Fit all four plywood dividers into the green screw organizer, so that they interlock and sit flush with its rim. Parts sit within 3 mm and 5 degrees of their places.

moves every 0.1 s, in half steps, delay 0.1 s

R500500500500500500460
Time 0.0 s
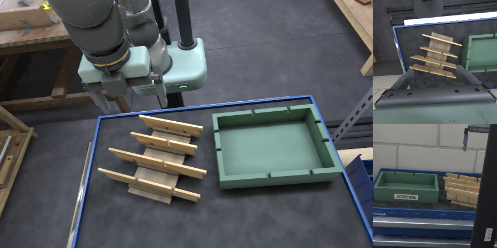C557 R465596324500600500600500506110e454535414

R499504496500494500460
R499512490500488500460
R499526480500474500460
R496540468500456500460
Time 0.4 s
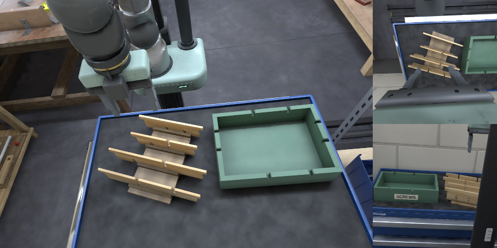C557 R465599322500600500599500517041e454536411

R494554454500440500485
R493566442500426500500
R492574438500418500500
R492576438500414500500
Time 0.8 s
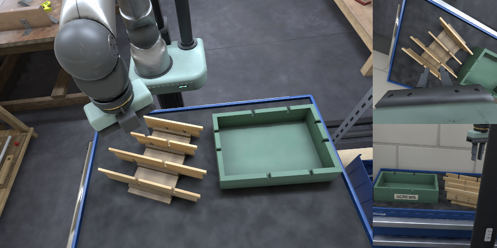C557 R463613310500600501576500565026e456540399

R494568444498422500500
R494558454498436500500
R495542466498454499500
R496526478500470500500
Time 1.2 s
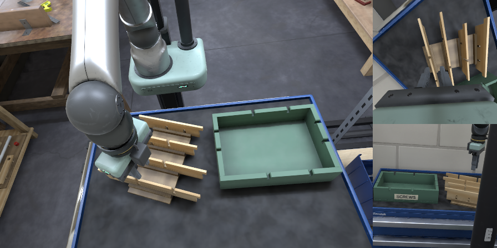C557 R462626299500600500535500594026e455546387

R499514488500484500500
R501508496
R498504500
hold
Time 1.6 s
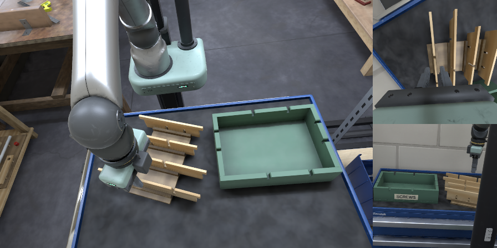C557 R462629298500600500528500596026e455547385

hold
R500500500
R502512500
R502526501
R500540502
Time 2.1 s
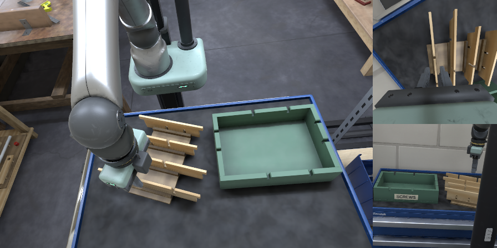C557 R462631298500600500528500596026e455548385

R500550502
R500550500498500500500
R500542500
R500526500
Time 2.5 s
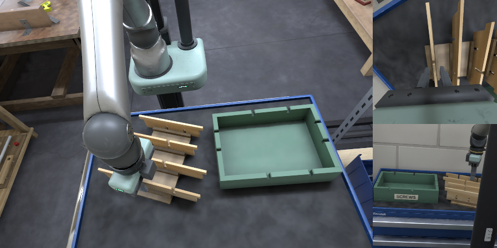C557 R462641298500600500528500596026e456549382

R500514500
R500506500
hold
hold
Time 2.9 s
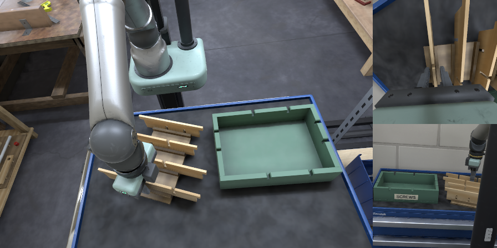C557 R462644298500600499528501596026e456550382

R500500500500500500474
hold
hold
hold
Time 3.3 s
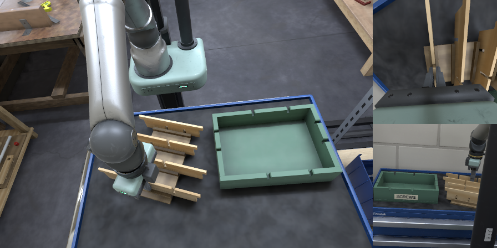C557 R462644298500600499528501596005e456550382

hold
hold
R500480500
R500458500
R502432501
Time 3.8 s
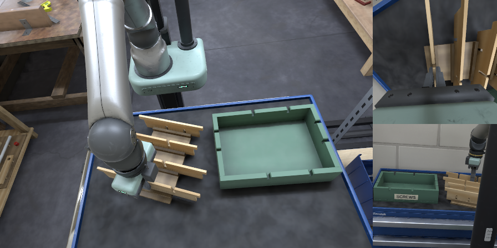C557 R462639298500600499528501596005e456549383

R507418502
R521428509502498500500
R539452517502494500500
R565476527500492500500
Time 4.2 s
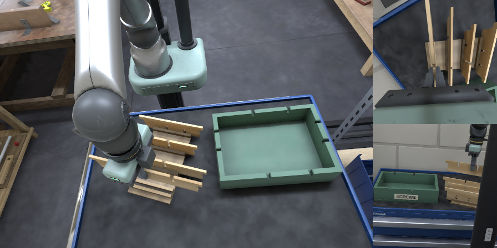C557 R467625300500600500526500596005e456546388

R584492536500490500500
R600500545500488500500
R611500548500486500500
R614498551500484500500
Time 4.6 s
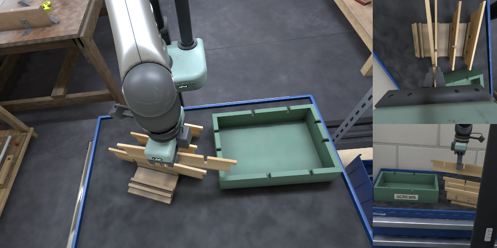C557 R485623308500600500519500598005e460544392

R614500551500486500500
R614500549500486500500e539502515
R614500549502486500500
R614500549502486500500
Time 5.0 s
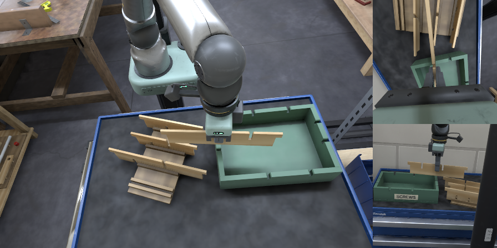C557 R514623321499600500506500600005e469544397

R609500546500486498500
R595500542500488498500
R577500534500490500500
R552500524
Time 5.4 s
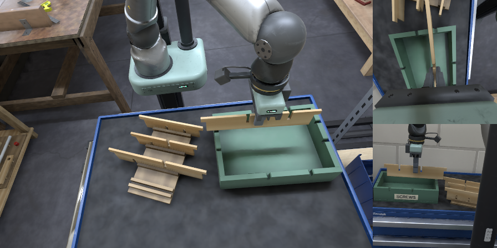C557 R535623330500600500497500600005e477546397

R531502515500496500500
R514508505
R504514499
R500516500
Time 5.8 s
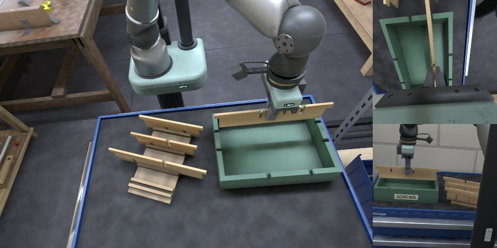C557 R539625332500600500495500600005e479547396

R498512500
R500508500
R500506500
R500504500
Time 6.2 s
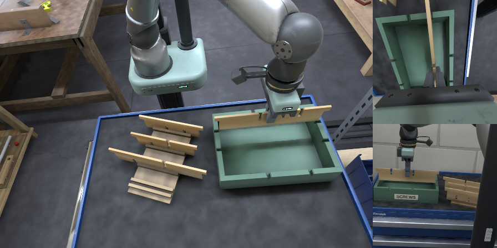C557 R539627332500600500495500600005e479547396

hold
hold
R498504500501500496500
R499510502502500493500
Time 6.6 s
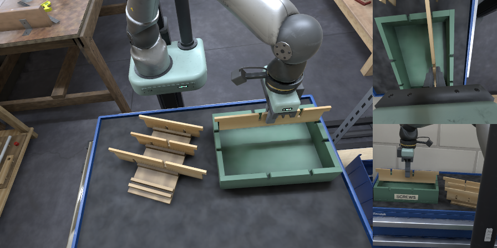C557 R539628332501600500495500600005e479547396

R500514502
R502518501501500496500
R500518500
R498514499
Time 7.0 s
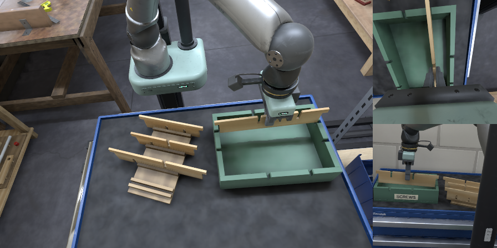C557 R539632332504600501495499600005e478547395

R498514499
R496512499
R496514501499500502500
R500518500500500506500
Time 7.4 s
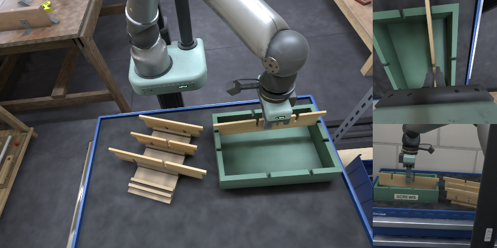C557 R539635332504600501495499600005e478548395

R500526500500500506500
R500530500499500504500
R500528500
R500524500
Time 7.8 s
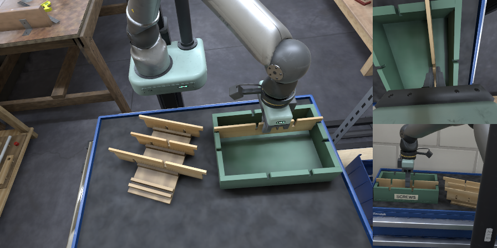C557 R539641332500600500495500600005e481550393

R500518500
R500514500
R500508500
hold
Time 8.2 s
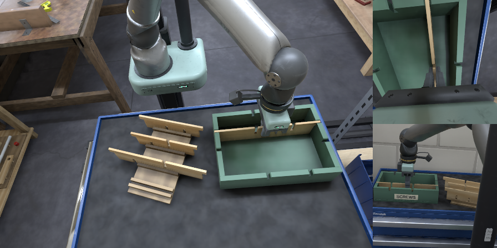C557 R539644332500600500495500600005e481550393

hold
R500504500500500500521
hold
hold
hold
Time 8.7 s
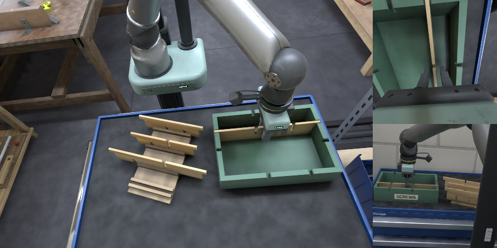C557 R539644332500600500495500600026e482550392

R500490500
R500472500
R498450500
R494428500
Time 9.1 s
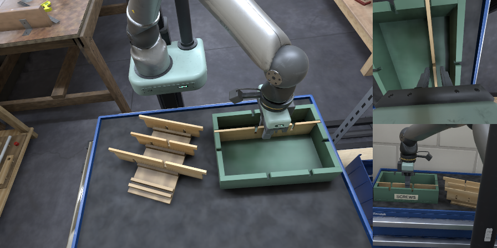C557 R539640332500600500495500600026e480549394

R481426499500502500500
R462446497502506500500
R437468495502510500500
R414486493500512500500
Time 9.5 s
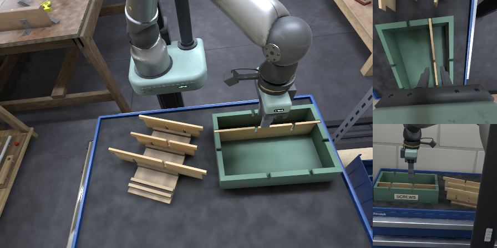C557 R533626332500600501498499600026e474544398

R395498494500514500500
R384500490500516502500
R380500489500516502500
R380500491500516500500
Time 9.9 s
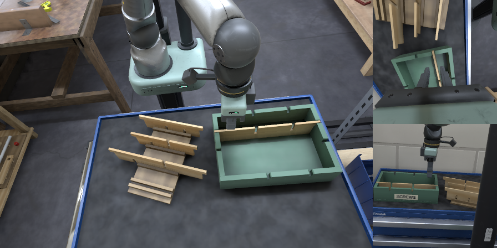C557 R509625330500600500510500600026e463539405

R380504491500516500500
R382506491500516500500
R395508492500516500500
R412508494500514502500
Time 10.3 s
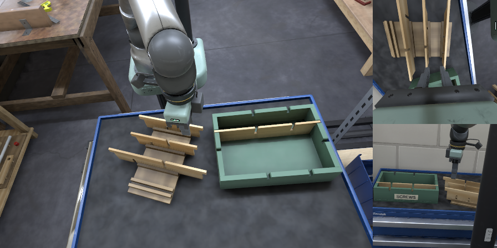C557 R482626328501600500522500598026e456537409

R434508494500508502500
R458506496498504500500
R477506500498504500500
R492508500
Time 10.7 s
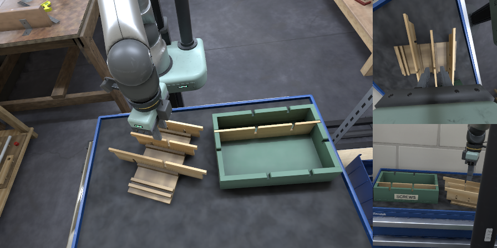C557 R470628327501600500528500596026e453536410

R500510498
R500508500
R500504500
hold
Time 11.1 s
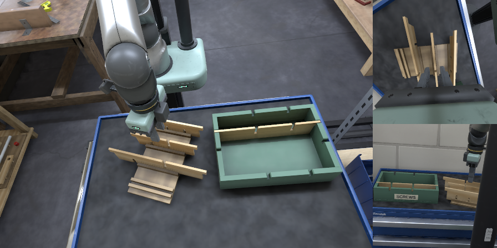C557 R469630327500600500529500596026e453536409

hold
hold
R500512500
R500526500502500501500
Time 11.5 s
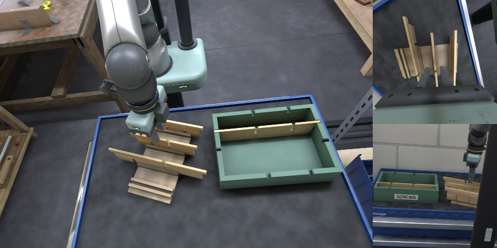C557 R469630327500600499529500596026e453536409

R500538500
R502546500e512506482
R500544500e513506484
R502536500
